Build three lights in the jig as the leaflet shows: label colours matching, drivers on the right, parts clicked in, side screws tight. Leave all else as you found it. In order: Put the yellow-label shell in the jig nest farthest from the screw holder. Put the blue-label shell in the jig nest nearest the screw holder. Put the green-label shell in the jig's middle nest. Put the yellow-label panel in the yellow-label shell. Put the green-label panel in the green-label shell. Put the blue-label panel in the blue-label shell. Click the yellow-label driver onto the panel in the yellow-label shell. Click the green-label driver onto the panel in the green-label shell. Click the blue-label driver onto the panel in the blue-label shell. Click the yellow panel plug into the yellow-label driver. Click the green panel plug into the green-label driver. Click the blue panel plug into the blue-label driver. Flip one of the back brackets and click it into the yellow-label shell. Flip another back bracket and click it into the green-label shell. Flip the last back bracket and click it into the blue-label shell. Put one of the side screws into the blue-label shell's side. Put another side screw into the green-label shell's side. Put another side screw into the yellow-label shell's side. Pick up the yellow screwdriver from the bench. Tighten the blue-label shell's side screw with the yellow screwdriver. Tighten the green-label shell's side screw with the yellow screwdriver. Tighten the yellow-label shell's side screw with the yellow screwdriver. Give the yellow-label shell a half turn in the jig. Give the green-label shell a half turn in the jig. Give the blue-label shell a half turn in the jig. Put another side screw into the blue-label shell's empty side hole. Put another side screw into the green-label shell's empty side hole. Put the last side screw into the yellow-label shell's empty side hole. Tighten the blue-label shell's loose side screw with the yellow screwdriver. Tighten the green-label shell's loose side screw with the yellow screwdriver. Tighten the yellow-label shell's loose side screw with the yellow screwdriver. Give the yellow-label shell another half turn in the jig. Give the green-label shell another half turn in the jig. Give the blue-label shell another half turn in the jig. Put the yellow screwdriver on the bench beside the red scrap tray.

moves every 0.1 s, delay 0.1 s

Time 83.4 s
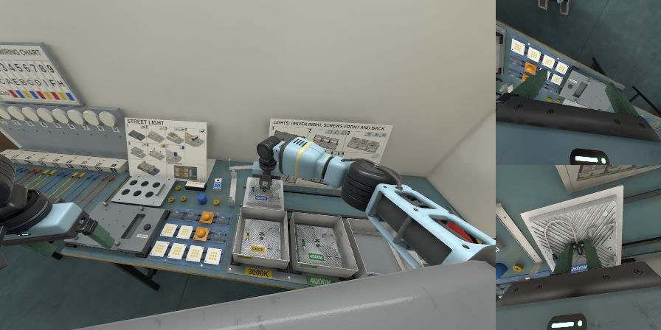C542 R521635376500600501599500488024e574569320 L409594292500600500401500486110e358543235 E492542

R521465482e537486498
R533480478
R541492474498500501500
R545500472
R545501472
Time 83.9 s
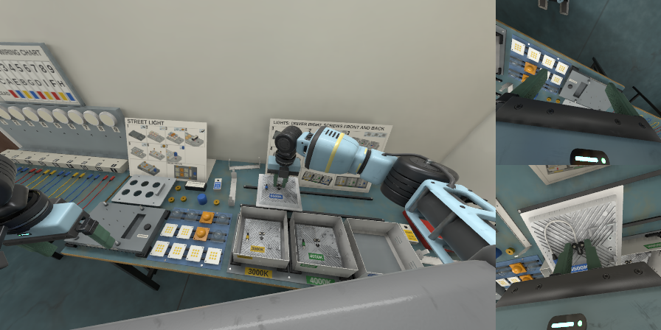C542 R539626364499600499599501488024e598566314 L409594292500600500401500486110e358543235 E492542

R545500472
R545500473
R545501473498500500500e541492472
R545501472
R544500473
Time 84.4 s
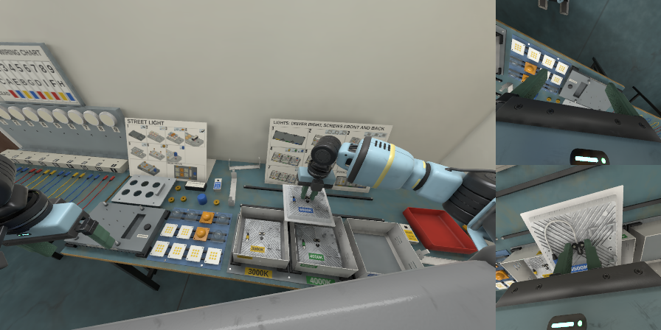C542 R561626350499600498599501488024e617564303 L409594292500600500401500486110e358543235 E492542

R544500473499500501500
R544501473
R544500473
R544500473499500500500
R544500473
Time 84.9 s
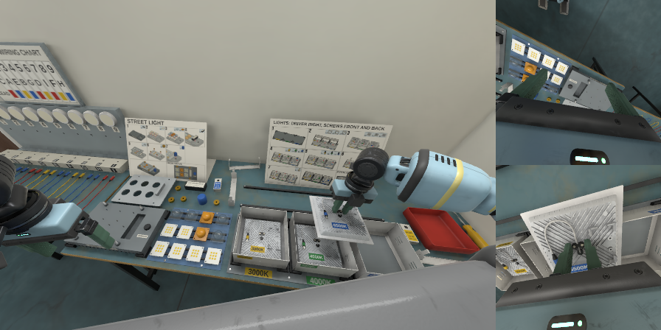C542 R585626335498600497599502488024e636559283 L409594292500600500401500486110e358543235 E492542

R544500473499500500500
R542500474499500500500
R535500478
R526500484499500500500
R514500492
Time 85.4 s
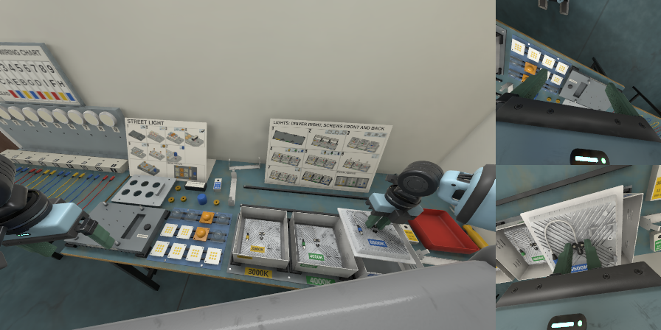C542 R606627322497600496599503488024e645550263 L409594292500600500401500486110e358543235 E492542

hold
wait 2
R500499500
hold
hold
R505501494498500502500
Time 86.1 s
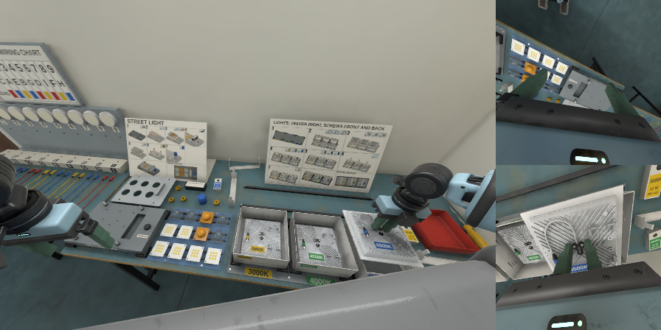C542 R608627321497600495599502488024e646548260 L409594292500600500401500486110e358543235 E492542

R511502488496500503500
R513503487495500504500
R511503489495500503500
R506505493
R502507498
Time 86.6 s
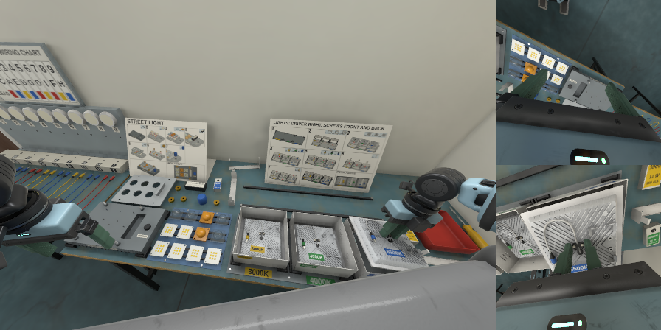C542 R613628315492599488599507488024e647547256 L409594292500600500401500486110e358543235 E492542

R502506501
R503503502
R504502502
R503502502500500499500
R501506502500500497500
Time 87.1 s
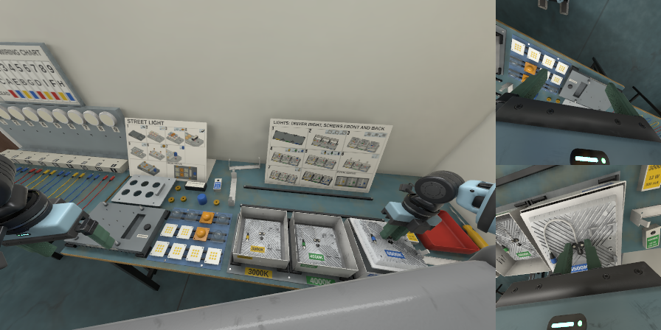C542 R615631316492599488599506488024e647547257 L409594292500600500401500486110e358543235 E492542

R500511502499499495500
R499514502499499496500
R499515501501500498500
R499516499504500499500
R499517497507500499500
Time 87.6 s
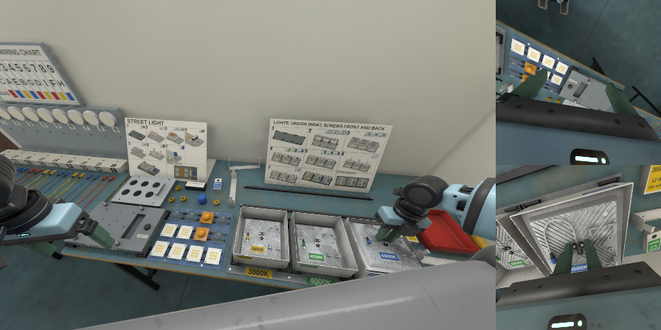C542 R615638316498599489599500488024e646550260 L409594292500600500401500486110e358543235 E492542

R499519497508500499500
R499521497507500500500
R499519499504500500500
R500515500
R500511500
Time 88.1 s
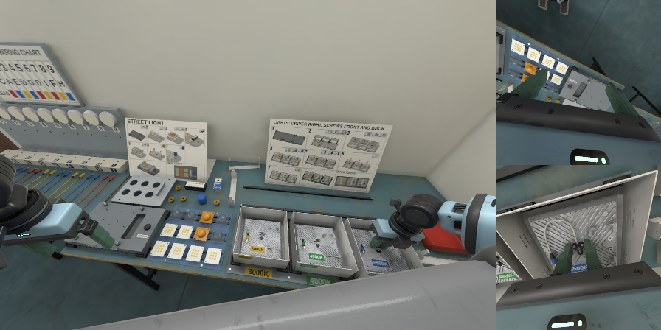C542 R614648316499600499599501488024e646551259 L409594292500600500401500486110e358543235 E492542

R500508500
R500504500
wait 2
R500500500
R500500500500500500512
R500499500
hold
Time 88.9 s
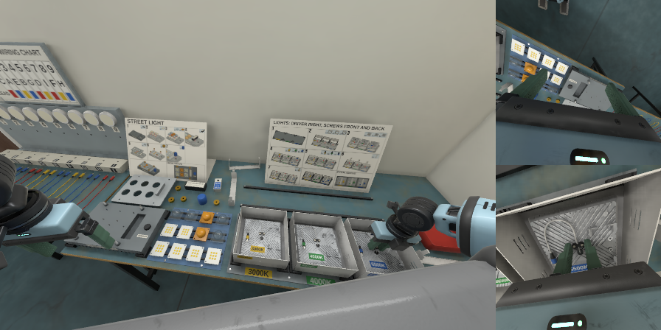C542 R614651315499600499599501488024e646552260 L409594292500600500401500486110e358543235 E492542

hold
hold
hold
R500497500
R500483500
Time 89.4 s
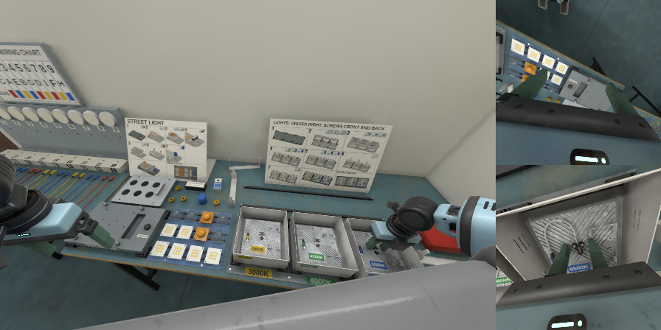C542 R614650315499600499599501488036e646552260 L409594292500600500401500486110e358543235 E492542

R501467500500500500521
R505456501
R512454504500500499500
R528468511500500497500
R543486517499501495500
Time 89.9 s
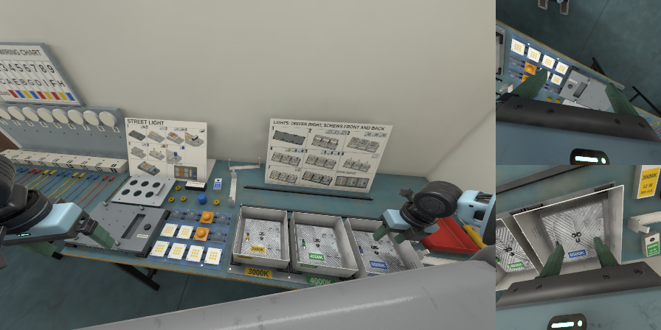C542 R617633316500600500599500488057e648545254 L409594292500600500401500486110e358543235 E492542

R552497521499502494500
R553500522499502494500
R553501521499502494500
R551505519500502494500
R544519516500501495500
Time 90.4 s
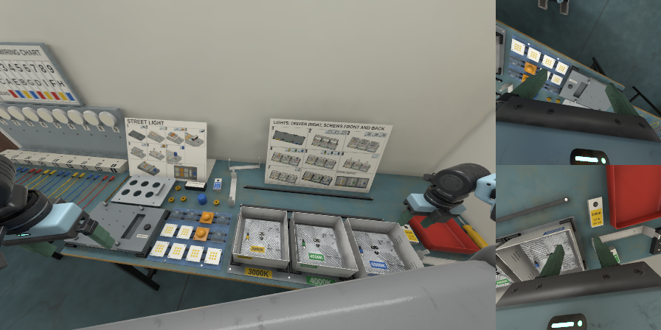C542 R646629328510599498598489485057e647548258 L409594292500600500401500486110e358543235 E492542

R533533513500501496500
R518537508
R506532503e495510514
R501519500
R500506501
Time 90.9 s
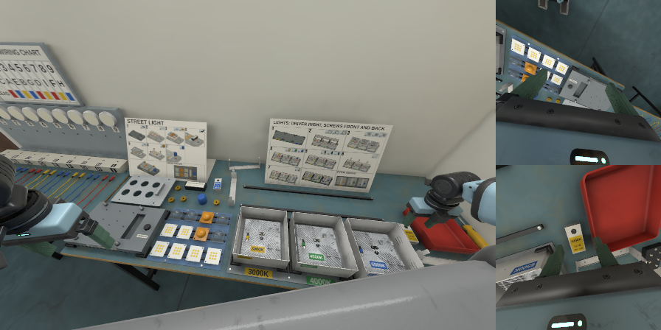C542 R657645333515599497598485484057e644554266 L409594292500600500401500486110e358543235 E492542

hold
hold
hold
R499512495500500500492
R499524492
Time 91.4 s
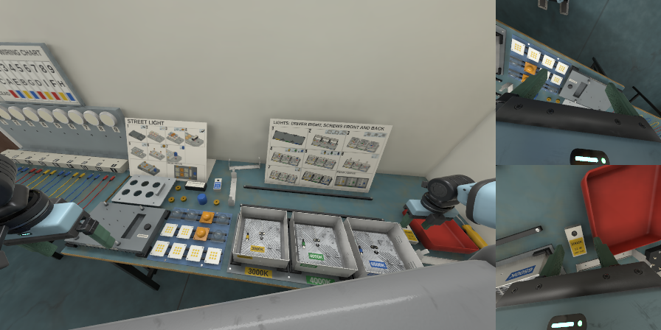C542 R658646333515599498597485484057e644555267 L409595292500600500401500486110e358543235 E492542

R499526493499501499500
R499520497
R500511499
R500504499
hold
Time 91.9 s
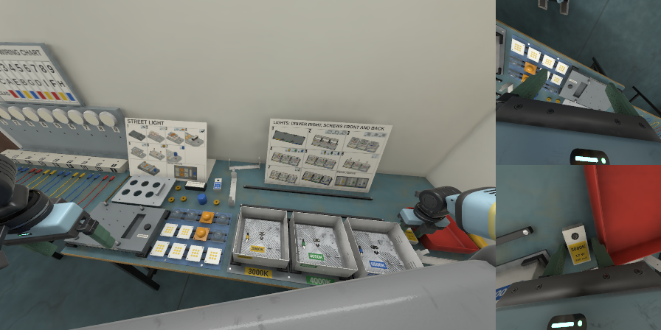C542 R657656330516599497597484483049e643558269 L409595292500600500401500486110e358543235 E492542

R500500500501500500460
R500500500500500500460
R500500500500500500461
hold
hold
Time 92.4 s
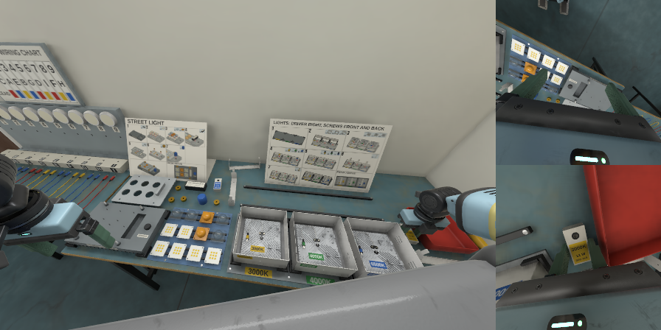C542 R657656330516599497597484483035e643558268 L409595292500600500401500486110e358543235 E492542

hold
R500483500
R500465501
R500452500
R496449500
R482456499
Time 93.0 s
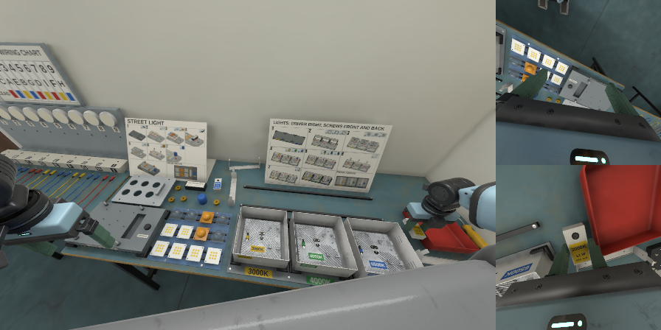C542 R657643330516599497597484483035e645553264 L409595292500600500401500486110e358543235 E492542

R466469498499499500500
R454483498
R448495498
R444500498
R444501498500499501500
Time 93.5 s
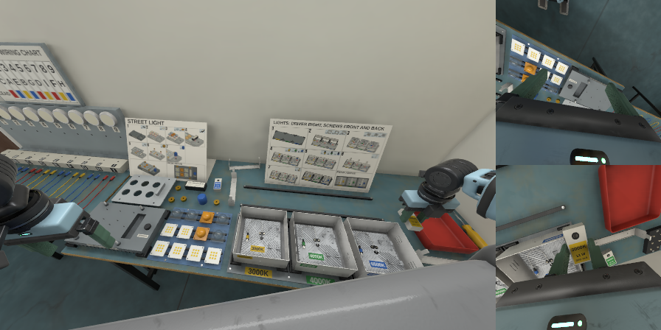C542 R638629329516599497597484484035e646549260 L409595292500600500401500486110e358543236 E492542

R445501497
R445501497
R445500498500499500500e491510524
R445500498
R445499498
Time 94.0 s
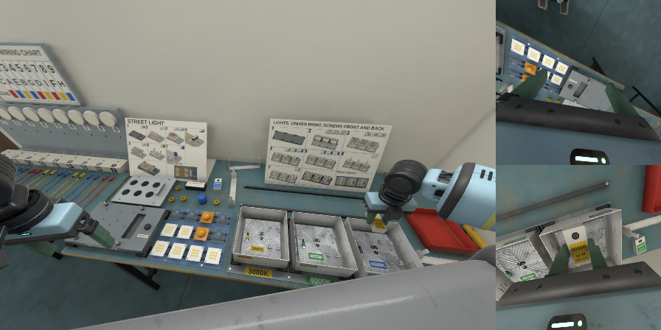C542 R608629328516599497598484485035e643554269 L409594292500600500401500486110e358543235 E492542

R445500497
R445501497
R445501497500499501500
R444500498e473514535
R444500498
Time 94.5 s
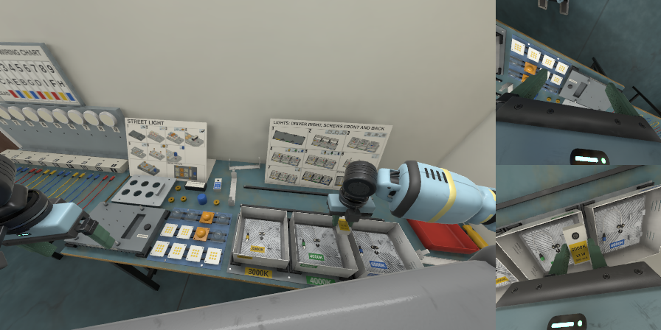C542 R575629326516599498598484486035e630564290 L409594292500600500401500486110e358543235 E492542

R445500498499499500500
R445500497
R445500497500499501500
R445500497e456511528
R445501497e453509526
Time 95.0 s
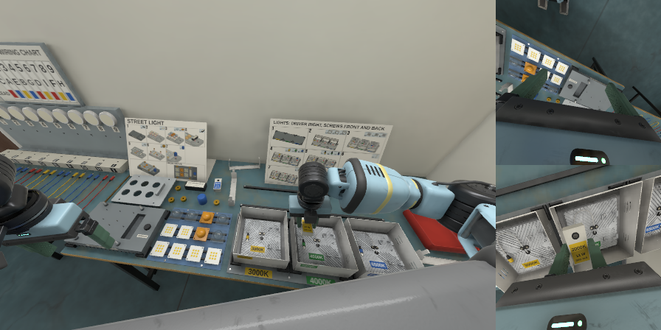C542 R548629325516599498598484487035e613571304 L409594292500600500401500486110e358543235 E492542

R448503498500499500500
R465513498
R483521499
R495516500
hold
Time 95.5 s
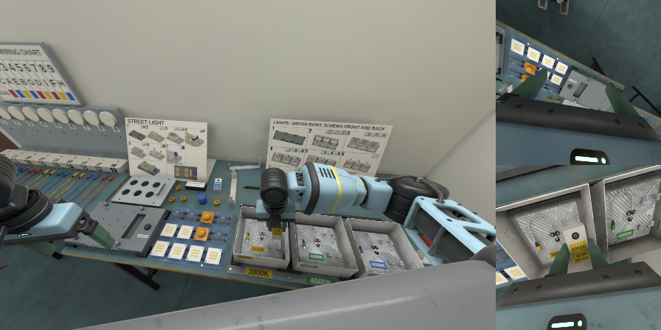C542 R526635324516599498598484489035e594577312 L409594292500600500401500486110e358543235 E492542

R500500500
hold
hold
hold
R501511500
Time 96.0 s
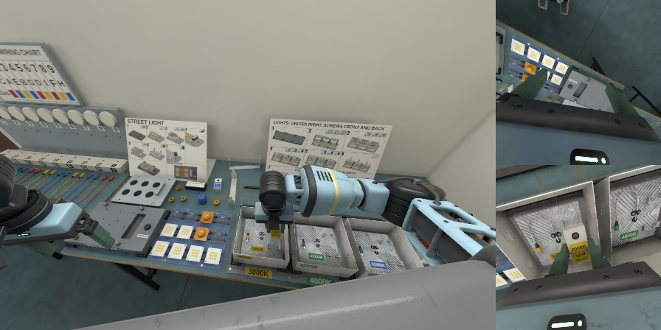C542 R526636324516599498598484489035e594577312 L409594292500600500401500486110e358543235 E492542

R501523499
R501526498
R501522499501500500500
R500517499
R500513499
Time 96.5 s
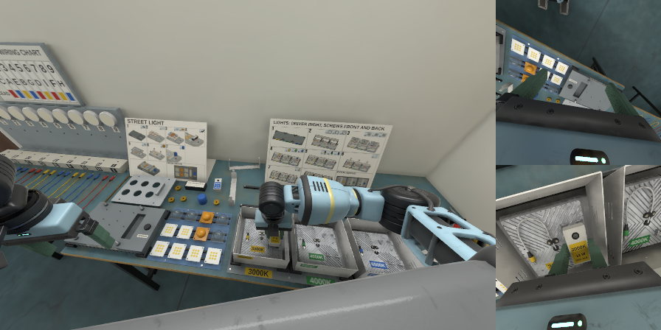C542 R527646323516599498598484489035e593582310 L409594292500600500401500486110e358543235 E492542

R500511500
R500511500
R500511499
R500509500
R500503500
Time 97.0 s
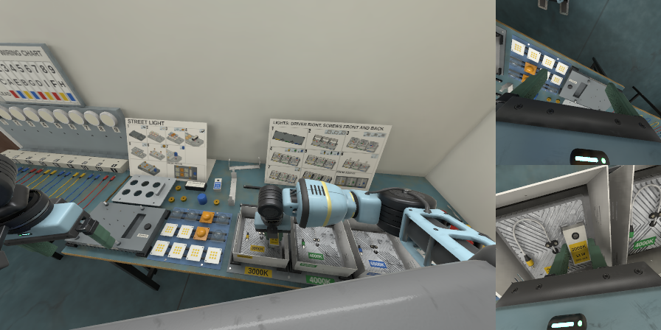C542 R526649324516599499598484489035e592583310 L409595292500600500401500486110e358543236 E492542

R501498500e502496502
R500496500
hold
R500498500
hold
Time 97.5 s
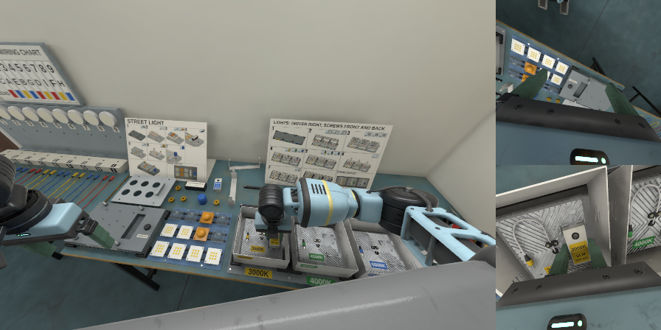C542 R527648323516599499598484488035e593582310 L409594292500600500401500486110e358543235 E492542

hold
R500501500
R500503500500500500510
R500503500500500500506
R500499499
R500484499
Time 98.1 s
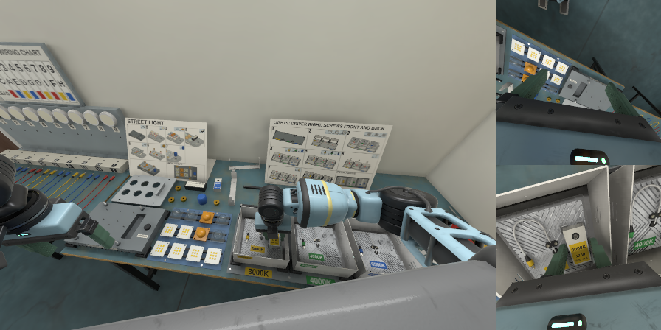C542 R527649323516599499598484489041e593583310 L409594292500600500401500486110e358543235 E492542

R502468500500500500513
R507457499
R515457496
R531471493500499501500
R545488490500497502500e546484481
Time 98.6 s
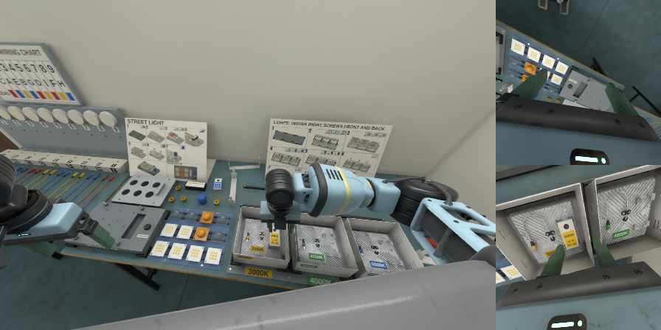C542 R531630322515599499598485489054e598576311 L409594292500600500401500486110e358543235 E492542

R553498487
R554500487500498501500
R553501487500497501500
R552500487500497502500
R552500487499497502500
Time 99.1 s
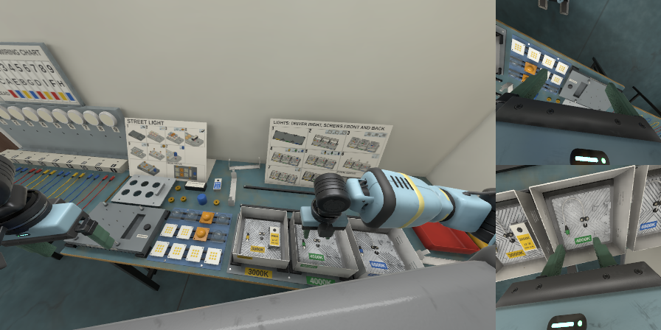C542 R559629315512599500599488494054e624568295 L409594292500600500401500486110e358543235 E492542

R553500488499497501500
R553500487500497501500
R552500487500498501500
R552500487500498501500
R553500487500497502500
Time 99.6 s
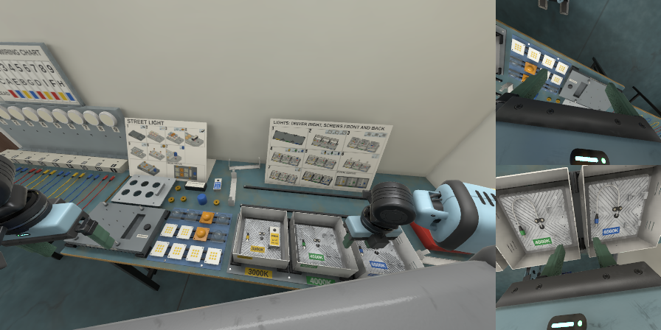C542 R588629308509600500600491499054e643555269 L409594292500600500401500486110e358543235 E492542

R553500487500497502500
R553500488500497501500
R553500488499497501500e503480460
R553499487499498501500e500482464
R552499487500498502500e498482469
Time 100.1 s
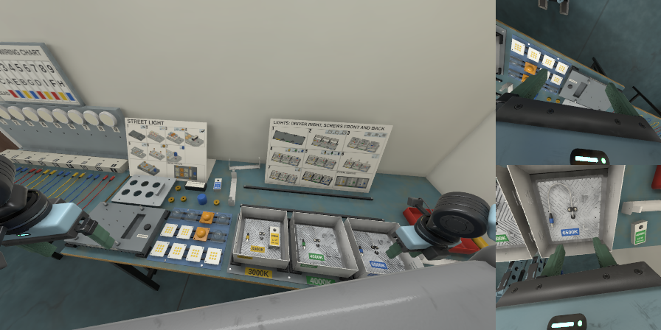C542 R620629301505600500600495504054e648538240 L409594292500600500401500486110e358543235 E492542

R552500487500497502500e497484474
R553500488500497501500e497488479
R553501488500497501500e497491483
R552501488500497502500e498495487
R551505488500497502500
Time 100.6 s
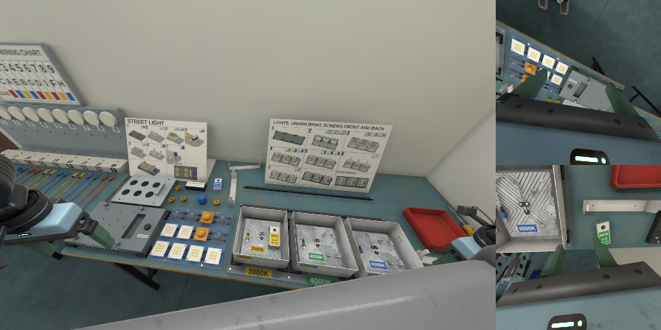C542 R648629294501600500600499509054e647532230 L409595292500600500401500486110e358543235 E492542

R543518490
R531533492500499500500
R517536496500499500500
R506531499
R500518500
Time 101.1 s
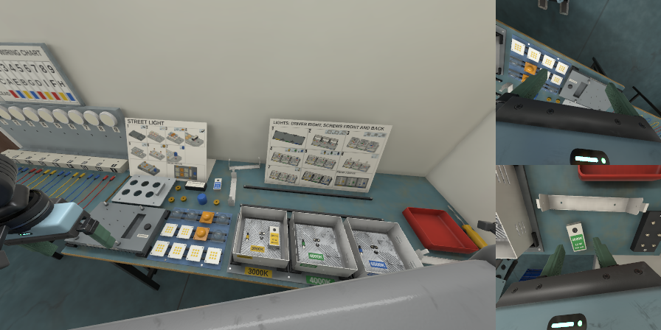C542 R663642291500600500599500512054e648536234 L409595292500600500401500486110e358543235 E492542

hold
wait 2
R500500500
hold
hold
R498512496500500500492
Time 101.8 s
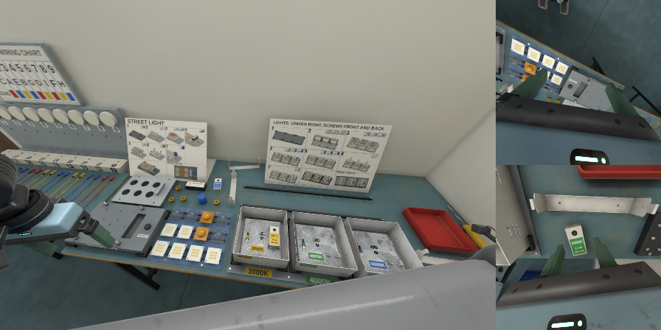C542 R662645291500600500599500512054e648537237 L409595292500600500401500486110e358543235 E492542

R497524492
R497526494
R498520497
R499511499
R500503499
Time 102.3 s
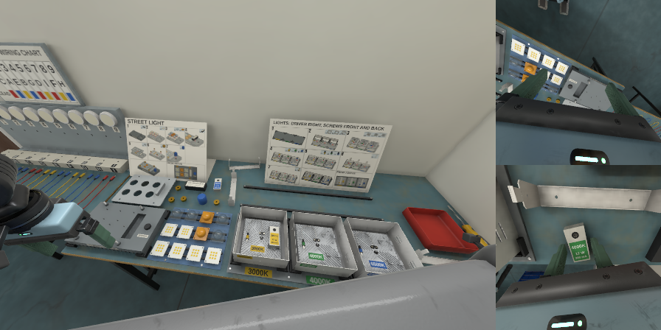C542 R661655288500600500599500512046e648540241 L409595292500600500401500486110e358543235 E492542

hold
R500500500500500500460
R500500500500500500460
R500500500500500500460
R500500500500500500490
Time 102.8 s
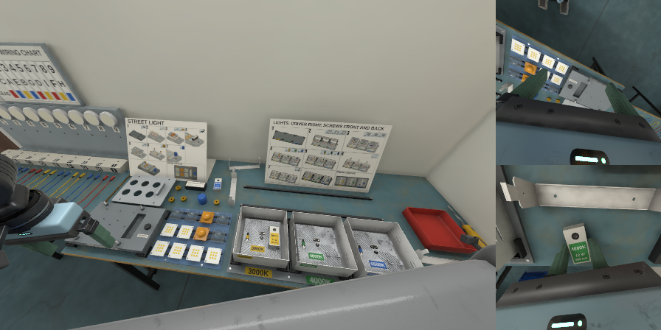C542 R661656288500600500599500512034e648541241 L409595292500600500401500486110e358543236 E492542

R500500500500500501490
R500500500500500500490
hold
R500500501500500500500
hold
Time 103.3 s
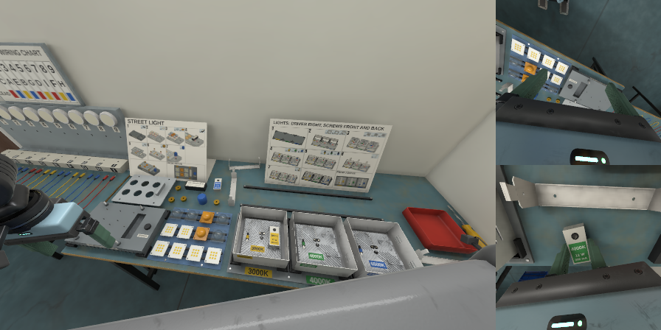C542 R661656288500600500599500512033e648541242 L409595292500600500401500486110e358543236 E492542

R500500500
hold
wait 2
R500484500
R500467500e498488477
R500455499
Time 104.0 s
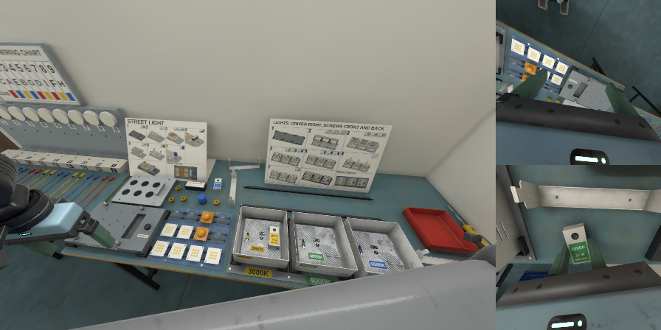C542 R661651288500600500599500512033e648540240 L409595292500600500401500486110e358543235 E492542

R497451501
R485456505500501500500
R471467510499502500500
R459483514499503500500
R452495517500504501500
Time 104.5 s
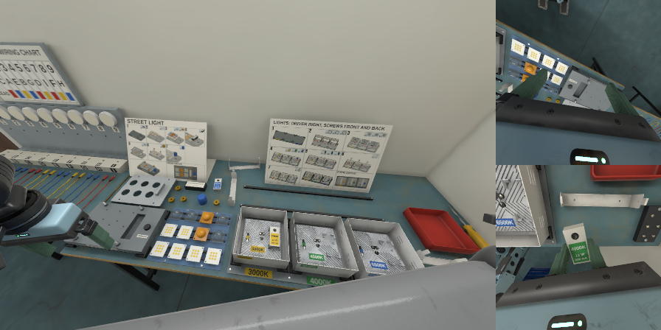C542 R653629291501600500600499509033e646531228 L410594292500600500401500486110e358543235 E492542

R450500518500504501500e504509514
R450500517500504500500e504513517
R450500517500504500500
R449501517500504501500
R449500518500504501500
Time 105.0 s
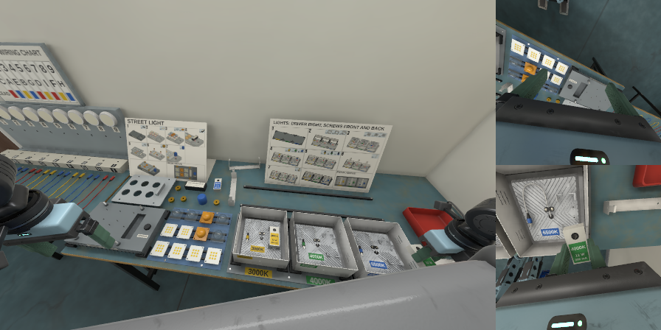C542 R623629301500600500600500501033e648537239 L409594292500600500401500486110e358543235 E492542

R450500517500504501500
R450500517500504500500
R450500517500504500500
R450500517500504501500
R451500517500504501500
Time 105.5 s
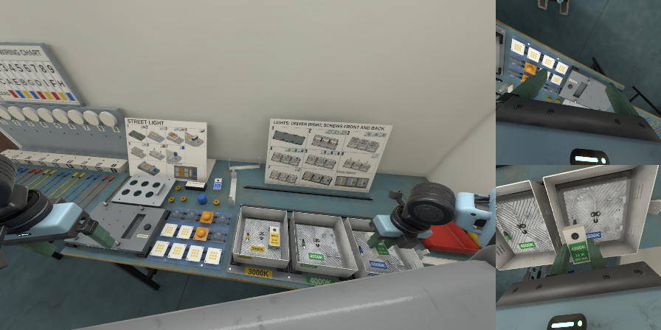C542 R596629311500600500600500494033e647548259 L409594292500600500401500486110e358543235 E492542

R451501517500504500500
R453504516500504500500
R468513511e485517531
R485520505
R496515501
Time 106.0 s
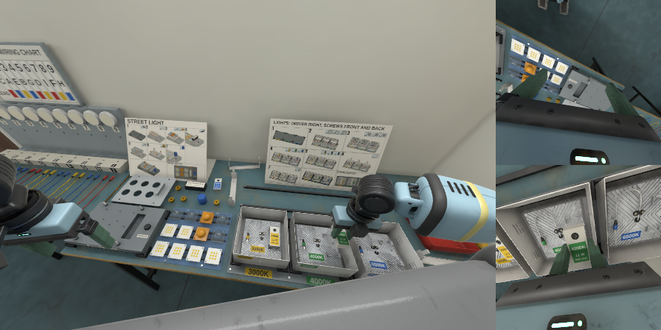C542 R577633317500600499599500489033e640559275 L410594292500600500401500486110e358543235 E492542

hold
R500501500500501500500
R500500500
hold
hold
R500511500501500500500
